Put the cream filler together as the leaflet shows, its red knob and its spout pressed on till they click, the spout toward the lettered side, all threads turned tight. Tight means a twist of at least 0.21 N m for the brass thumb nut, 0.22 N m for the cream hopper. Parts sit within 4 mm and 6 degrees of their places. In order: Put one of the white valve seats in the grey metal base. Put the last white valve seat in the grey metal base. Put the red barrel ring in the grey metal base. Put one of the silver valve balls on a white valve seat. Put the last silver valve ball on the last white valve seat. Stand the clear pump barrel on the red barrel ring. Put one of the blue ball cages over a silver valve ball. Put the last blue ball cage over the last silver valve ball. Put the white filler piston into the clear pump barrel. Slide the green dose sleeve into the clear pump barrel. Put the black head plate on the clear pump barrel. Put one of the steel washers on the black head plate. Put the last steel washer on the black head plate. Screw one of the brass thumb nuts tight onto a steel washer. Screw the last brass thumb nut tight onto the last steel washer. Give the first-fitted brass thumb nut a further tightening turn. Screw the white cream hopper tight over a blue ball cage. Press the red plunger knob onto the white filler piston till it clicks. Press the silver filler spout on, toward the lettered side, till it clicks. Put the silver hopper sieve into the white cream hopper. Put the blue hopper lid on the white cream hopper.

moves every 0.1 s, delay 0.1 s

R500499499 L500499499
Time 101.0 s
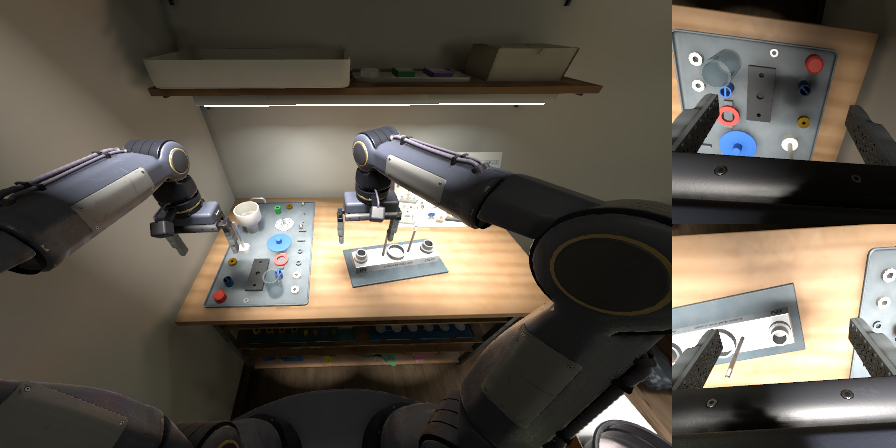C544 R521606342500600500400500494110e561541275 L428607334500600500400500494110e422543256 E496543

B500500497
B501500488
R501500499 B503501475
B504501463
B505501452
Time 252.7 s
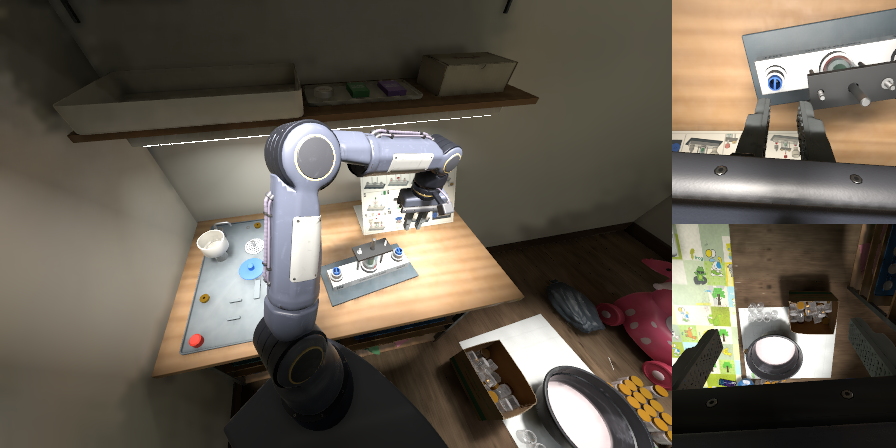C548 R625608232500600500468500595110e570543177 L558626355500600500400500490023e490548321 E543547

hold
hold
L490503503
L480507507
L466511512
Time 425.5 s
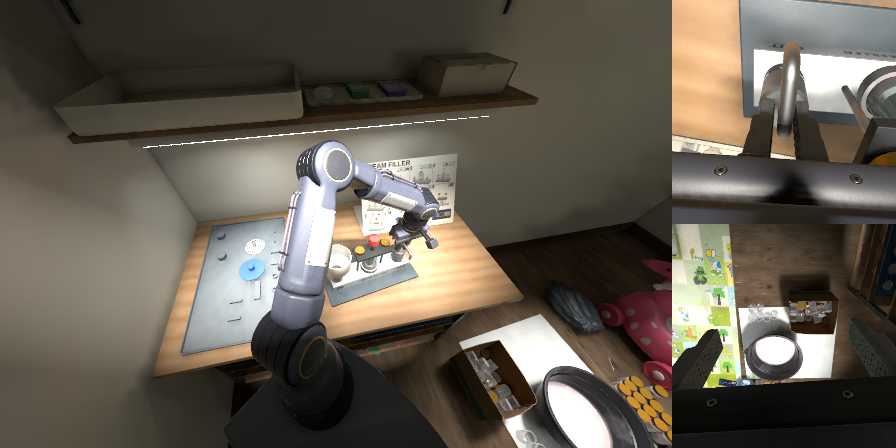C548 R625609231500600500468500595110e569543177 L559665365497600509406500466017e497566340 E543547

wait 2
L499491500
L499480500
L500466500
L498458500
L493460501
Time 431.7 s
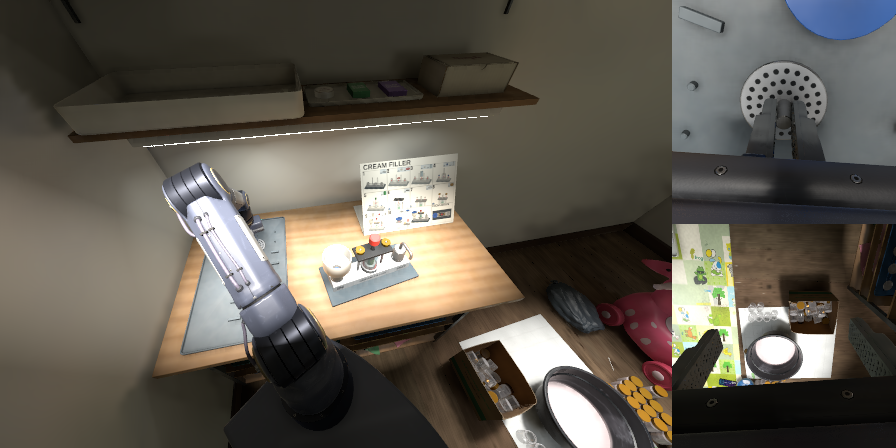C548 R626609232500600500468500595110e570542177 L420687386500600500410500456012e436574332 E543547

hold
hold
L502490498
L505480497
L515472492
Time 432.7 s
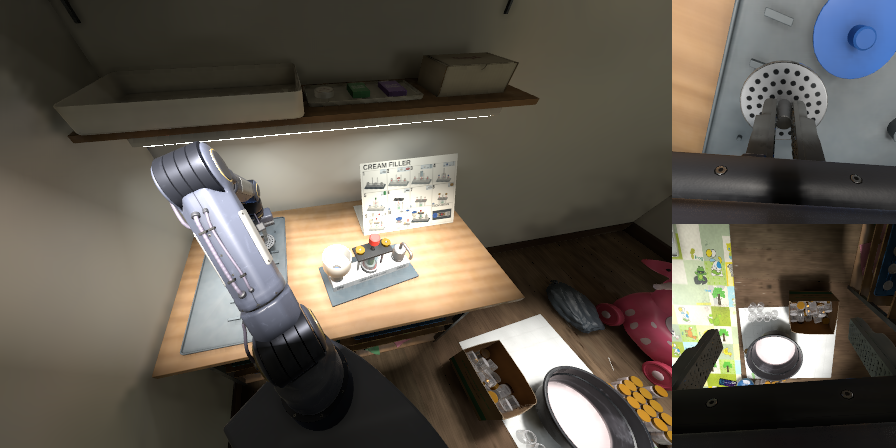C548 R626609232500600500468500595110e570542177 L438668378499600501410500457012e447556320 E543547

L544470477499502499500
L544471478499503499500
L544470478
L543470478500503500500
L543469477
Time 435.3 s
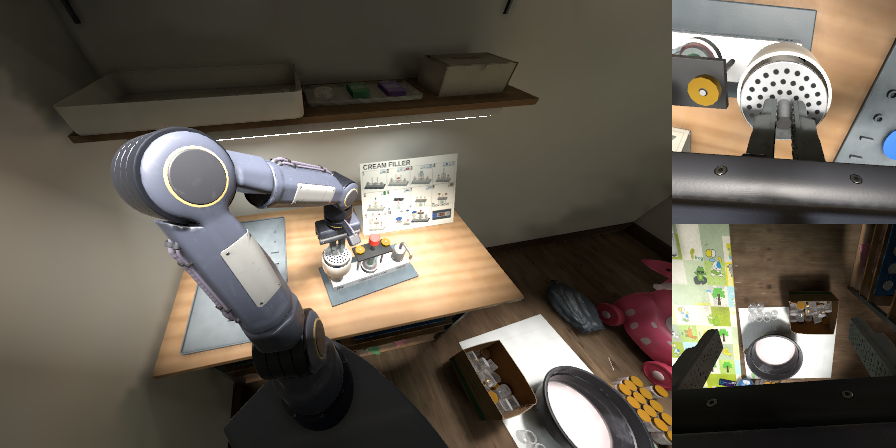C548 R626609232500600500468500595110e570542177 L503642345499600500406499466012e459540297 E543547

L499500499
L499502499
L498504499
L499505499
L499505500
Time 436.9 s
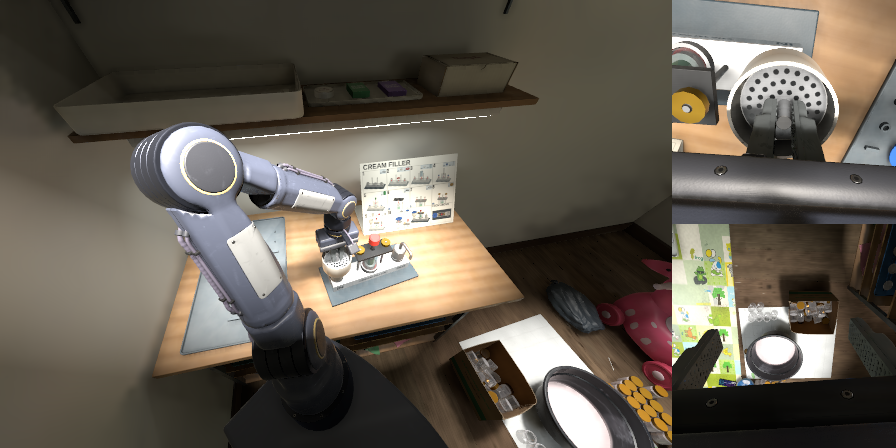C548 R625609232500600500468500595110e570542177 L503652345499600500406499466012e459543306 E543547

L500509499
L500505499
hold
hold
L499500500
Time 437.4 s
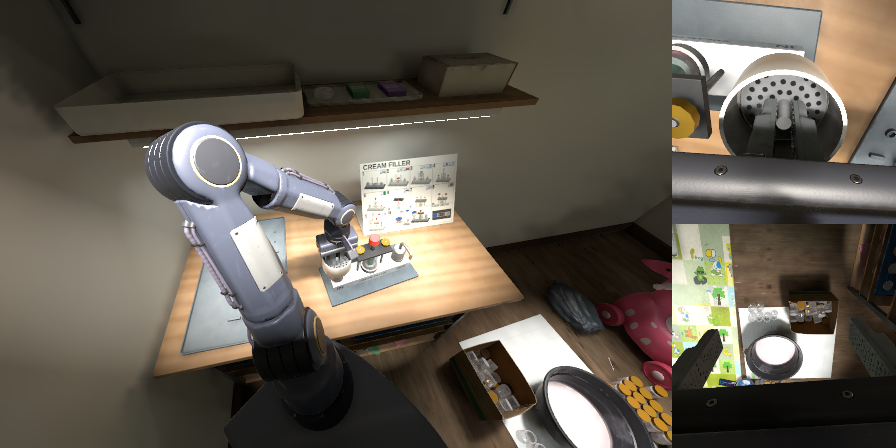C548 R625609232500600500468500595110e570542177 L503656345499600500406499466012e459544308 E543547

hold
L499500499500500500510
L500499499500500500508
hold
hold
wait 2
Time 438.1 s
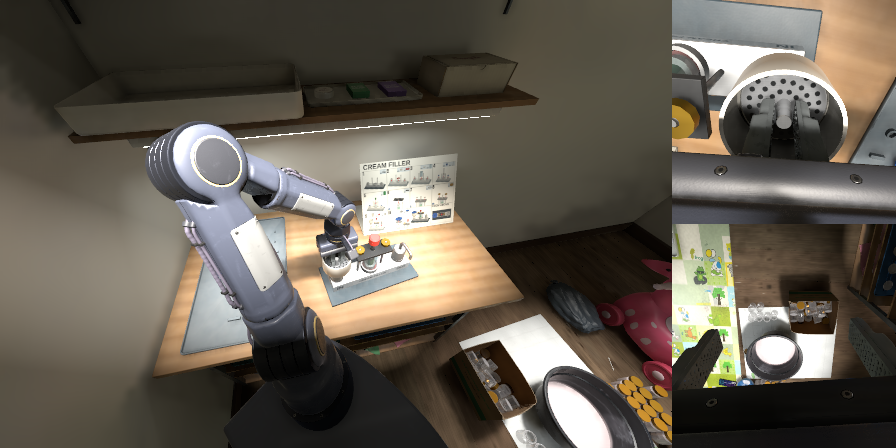C548 R626609232500600500468500595110e570542177 L503656345499600500406499466020e459544308 E543547

hold
hold
L499490499
L498480499
L490474501
L479476502500500500520
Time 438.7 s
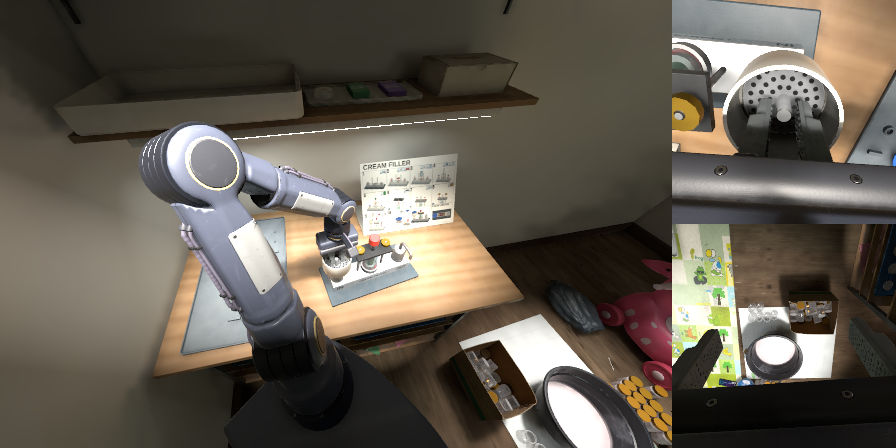C548 R625609232500600500468500595110e570542177 L503651345499600500406500467020e459542302 E543547

L464481505500499500500
L451487506500498500500
L444494507500498500500
L442501508500498500500
L443510508500498500500
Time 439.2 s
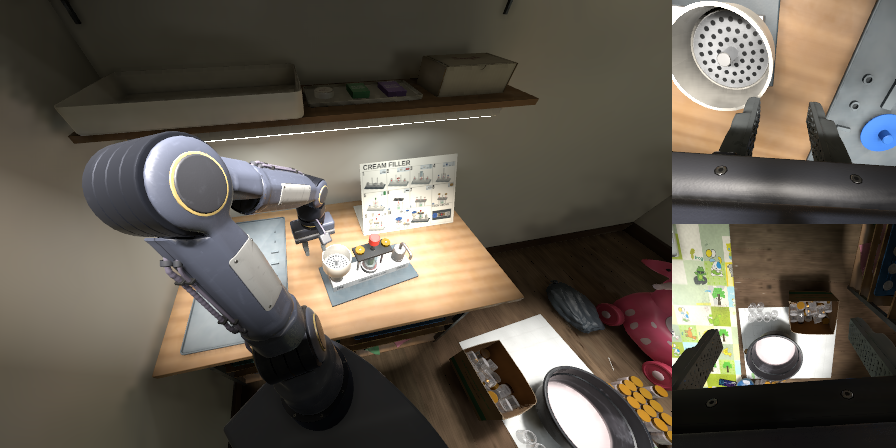C548 R626609232500600500468500595110e570542178 L481644348500600500407500464040e462538289 E543547

L446517508500498500500
L448524507
L450529507500498501500
L452532508500498501500
L452533509500498501500
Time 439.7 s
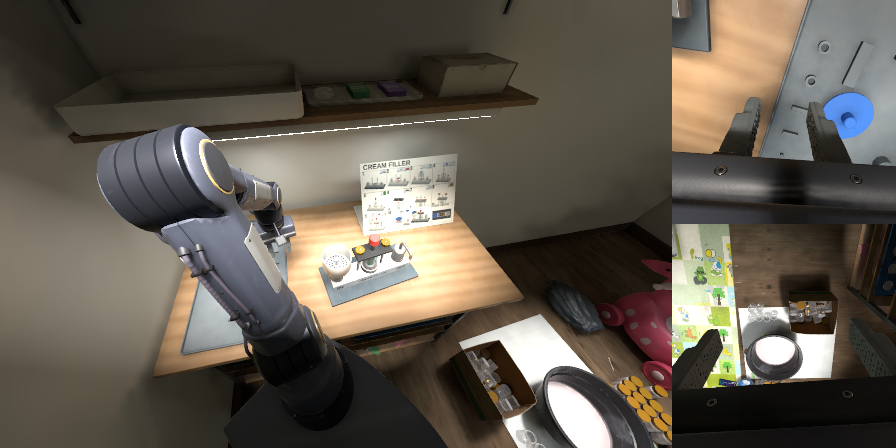C548 R626609232500600500468500595110e570542177 L454655352500600500408500461040e458541300 E543547

L453532509500498500500
L452532509501498500500
L456530509501498500500e475522525
L460528508e474523521
L472522506
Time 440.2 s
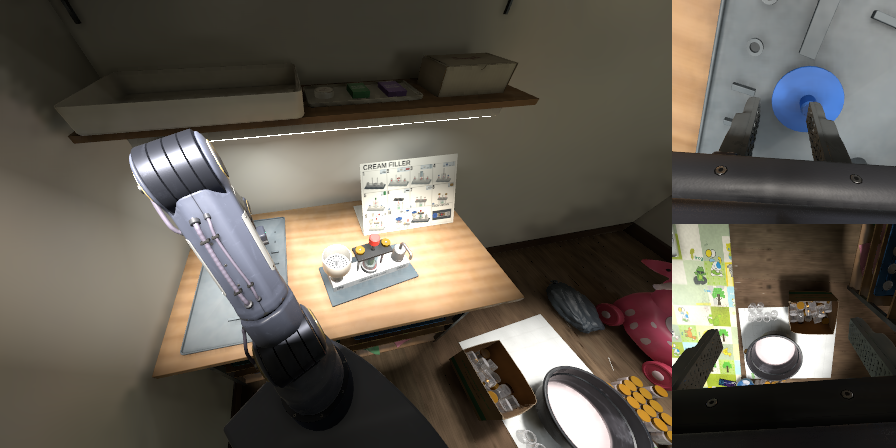C548 R626609232500600500468500595110e570542177 L430672357501600500409501458040e447552314 E543547

L483517504
L493508502
hold
L500499499
hold
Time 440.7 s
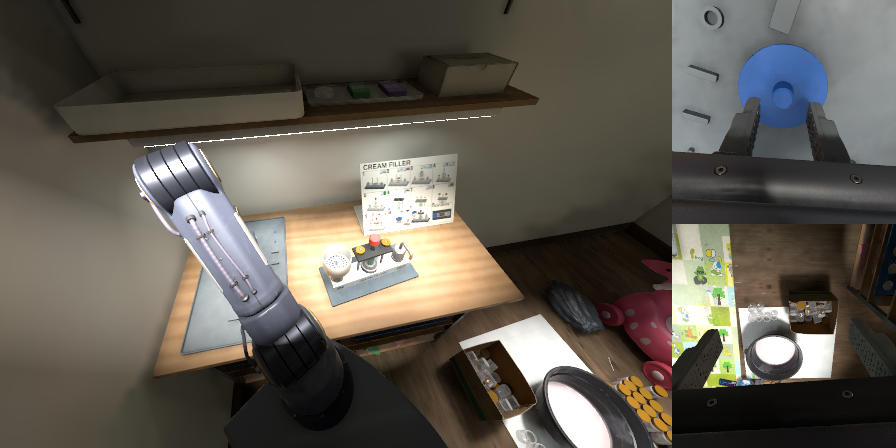C548 R626609232500600500468500595110e570542177 L423678359500600500409500458040e443556317 E543547

hold
hold
L501499499
L502499499
hold
hold
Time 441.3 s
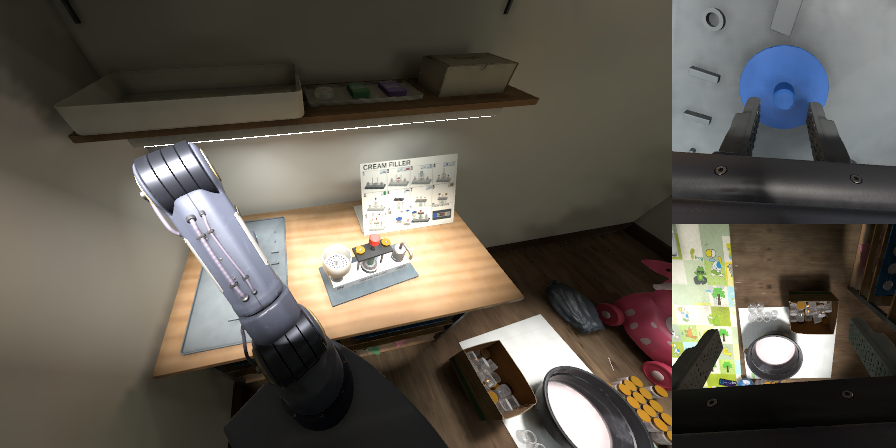C548 R626609232500600500468500595110e570542177 L424678359500600500409500458040e443556317 E543547

hold
L500505499
L500511499
L500517499
L500518500
L500515499
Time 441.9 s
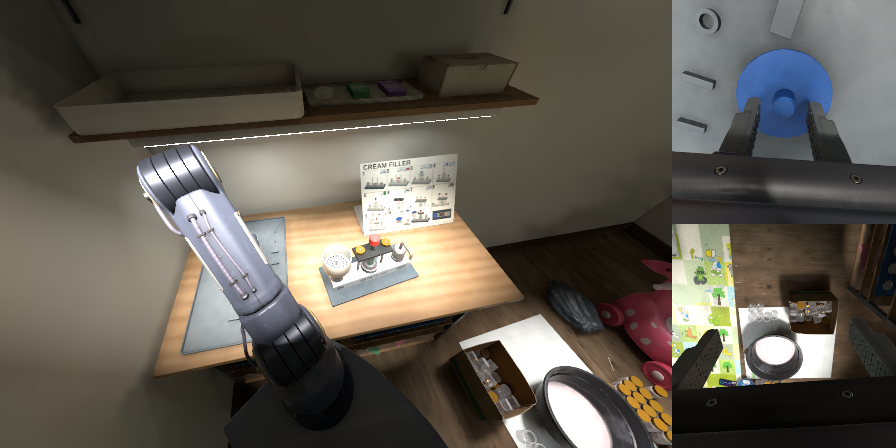C548 R626609232500600500468500595110e570542177 L424684359500600500409500458040e441559321 E543547

L500509499
hold
hold
hold
L500500499500500500478
hold
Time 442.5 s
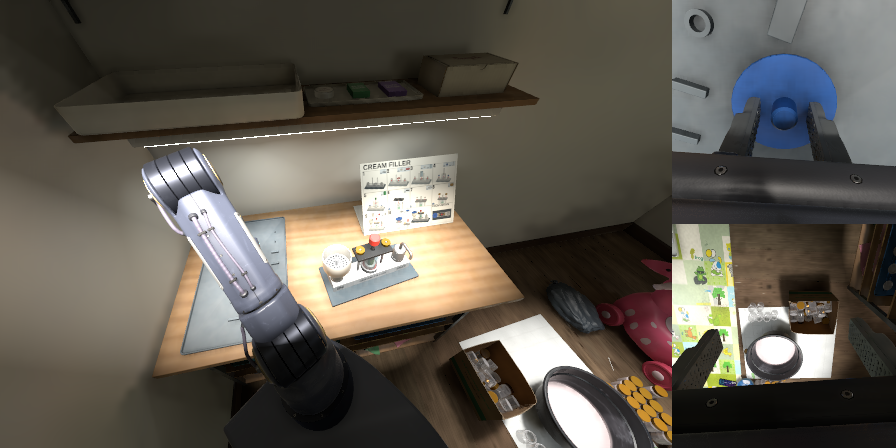C548 R626609232500600500468500595110e570542177 L424686359500600500409500458040e441561322 E543547

hold
L500499500
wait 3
L500499499500500500495
hold
hold
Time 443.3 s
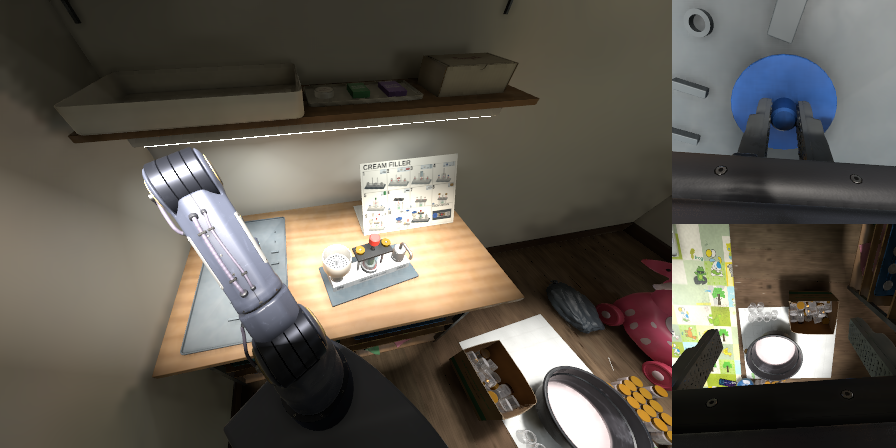C548 R626609232500600500468500595110e570542177 L424687359500600500409500458021e441561322 E543547

L500489499
L503478499
L512466497
L522460494500501500500
L531457491
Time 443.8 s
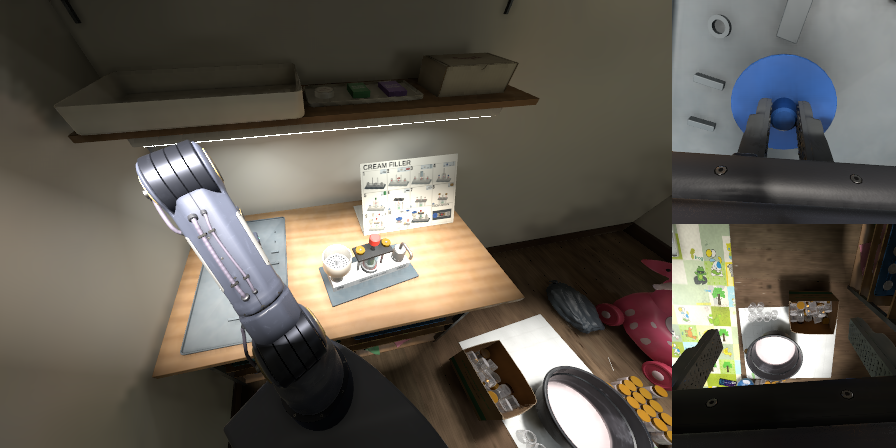C548 R626609232500600500468500595110e570542177 L428675358500600500409500458021e447553315 E543547

L537457490500502500500
L540459490500502500500
L540462491499502500500
L544464491499502500500
L546467491500502499500
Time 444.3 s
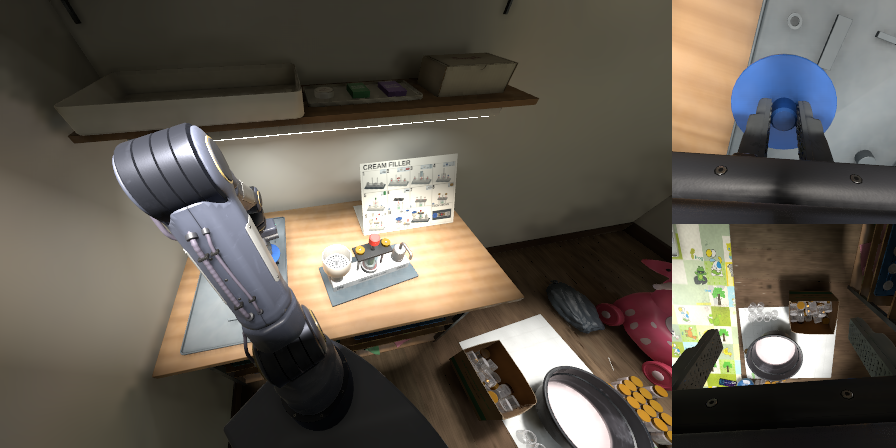C548 R626609232500600500468500595110e570542177 L449654353499600500408499461021e459541298 E543547

L549472492500502499500
L551476492500503499500
L552481492
L554484491500502500500
L554489492500502500500
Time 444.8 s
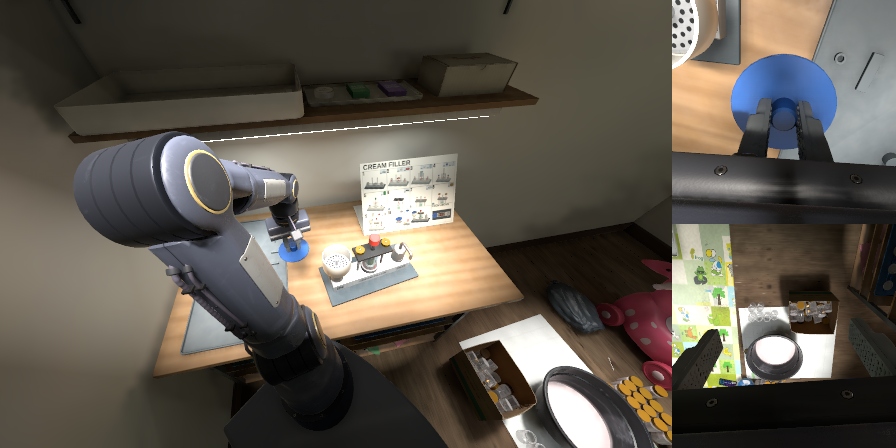C548 R626609232500600500468500595110e570542177 L476642349499600500406499465021e462538287 E543547

L555492492
L553496492500501499500
L548499493
L535502495
L523504497
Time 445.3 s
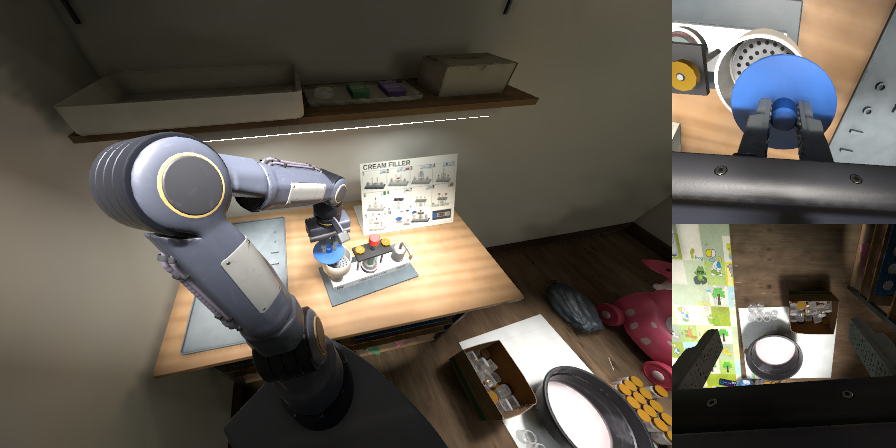C548 R625609232500600500468500595110e570542177 L501640345499600500406500466021e460539294 E543547

L510504498
hold
hold
L499499500
hold
L499502500
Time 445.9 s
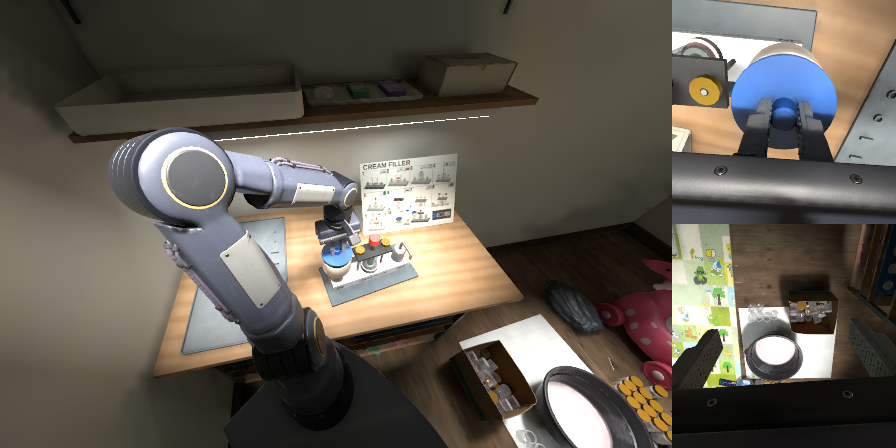C548 R626609232500600500468500595110e570542177 L504642345500600500406500466021e459540296 E543547

L499504500499500500500
L499505500
L499504500
L499503499
hold
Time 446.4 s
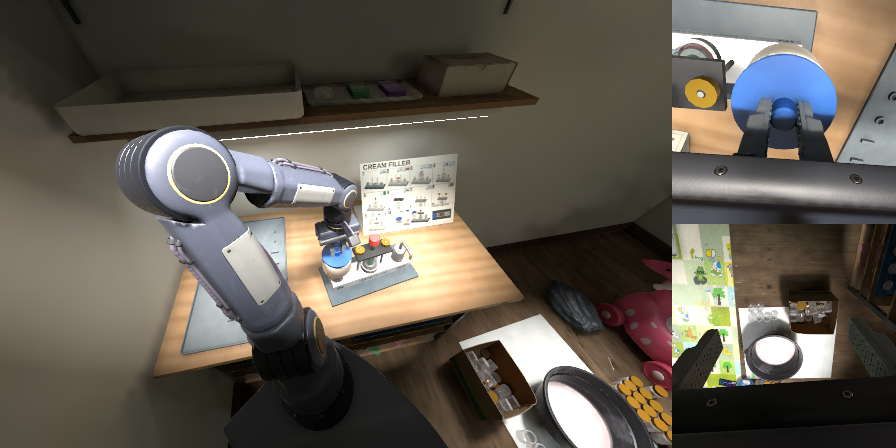C548 R626609232500600500468500595110e570542177 L503644345500600499406500466021e459541298 E543547

L499501499
L499501500
L499503500
L500504499
L500503499
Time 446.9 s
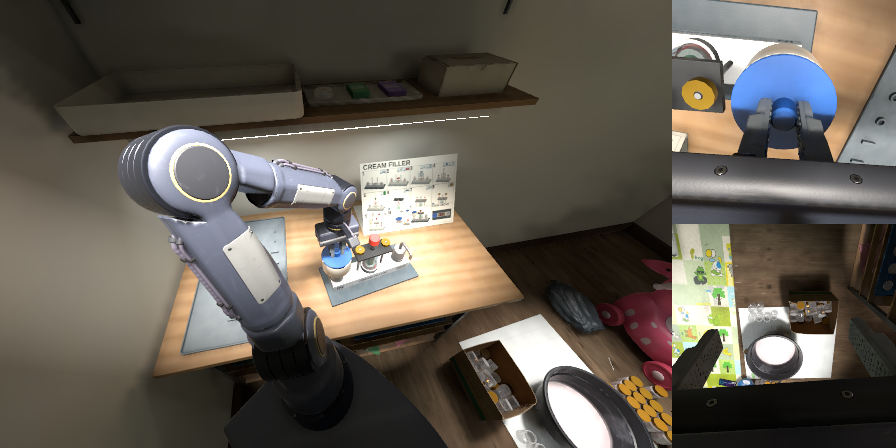C548 R626609232500600500468500595110e570542177 L503645345500600499406500466021e459541299 E543547

hold
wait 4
L498500499
hold
hold
hold
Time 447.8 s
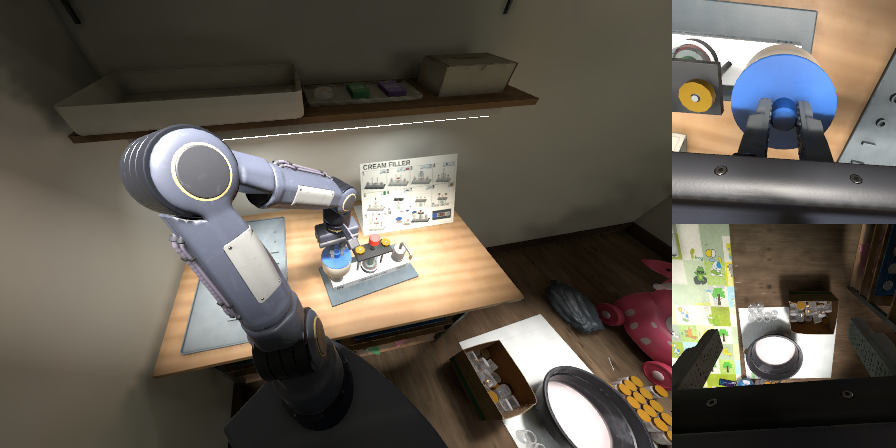C548 R626609232500600500468500595110e570542177 L503646345500600499406500466021e459541300 E543547

L499499500500500500510
L499499500500500500508
hold
hold
L500500499
hold
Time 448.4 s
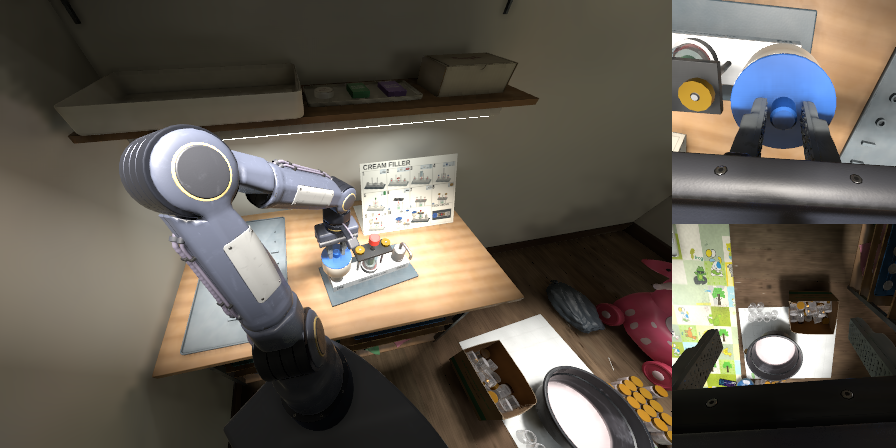C548 R626609232500600500468500595110e570542177 L503646345500600499406500466029e459541300 E543547

hold
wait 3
L499491499
L499481499500500500540
L500469500500500500540
L500462500500500500540
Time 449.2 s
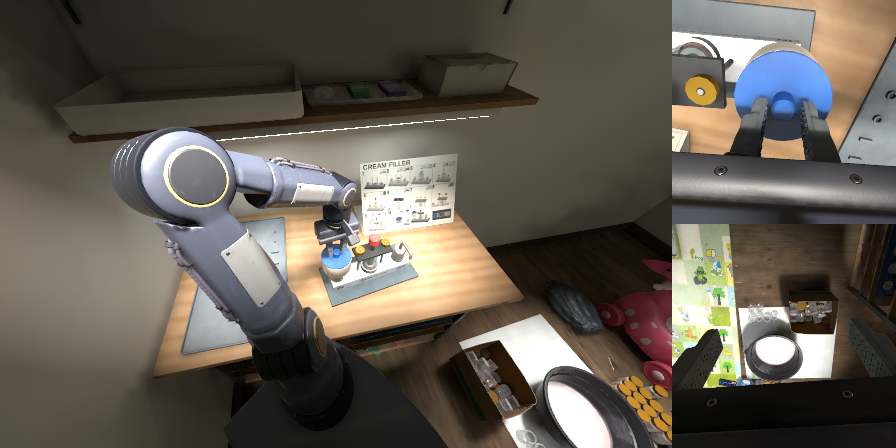C548 R626609232500600500468500595110e570542177 L503639345500600499406499466031e460540294 E543547

L499458500500500500540e505494472
L499461499500500500531
L499470499
L500479499
L499490500
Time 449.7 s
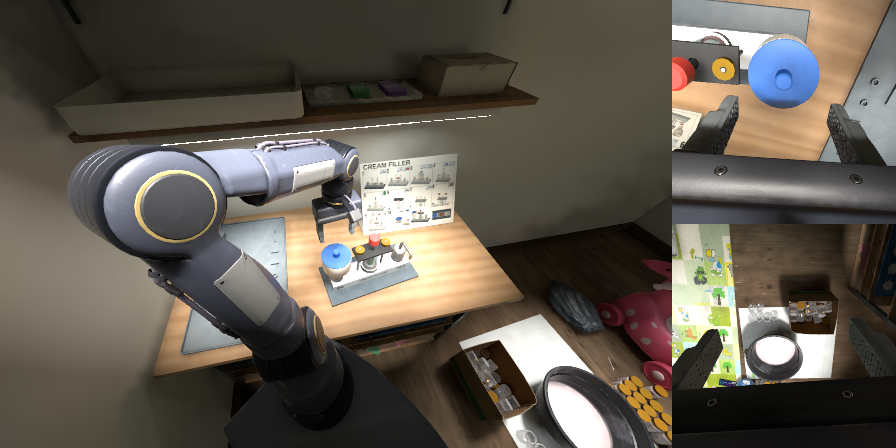C548 R625609232500600500468500595110e570542177 L503621345500600500406500466077e461538284 E543547

hold
hold
hold
hold
hold
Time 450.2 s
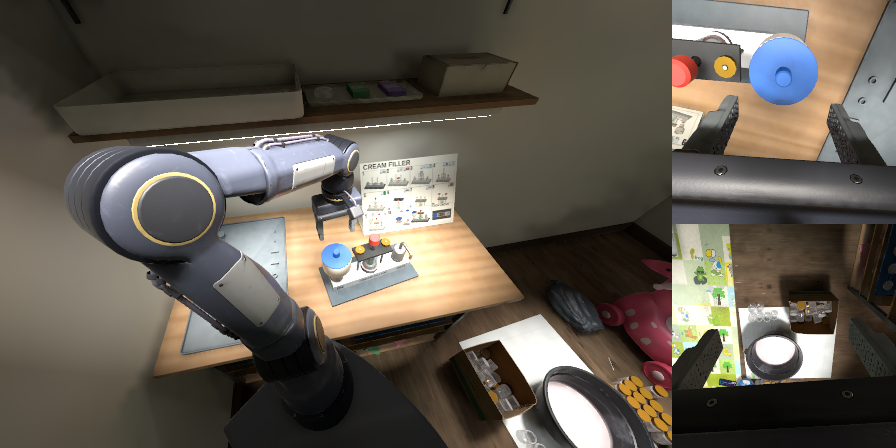C548 R626609232500600500468500595110e570542177 L503621345500600499406500466077e461538284 E543547

hold
hold
hold
hold
hold
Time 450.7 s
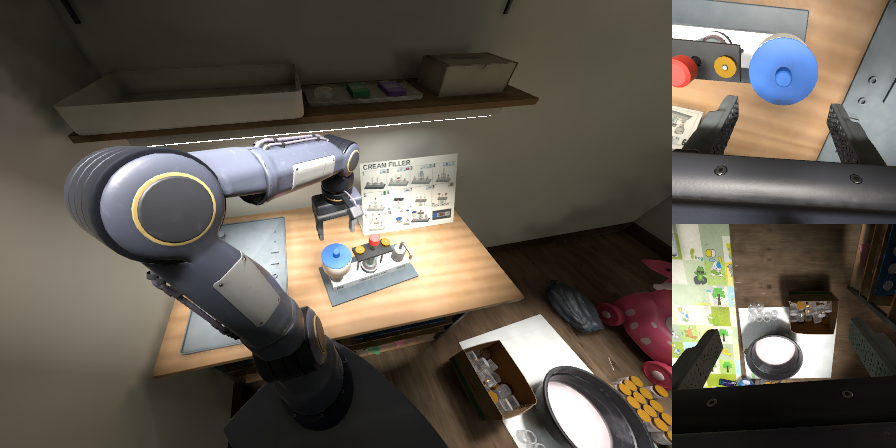C548 R625609232500600500468500595110e570542177 L503621345500600499406500466077e461538284 E543547

done
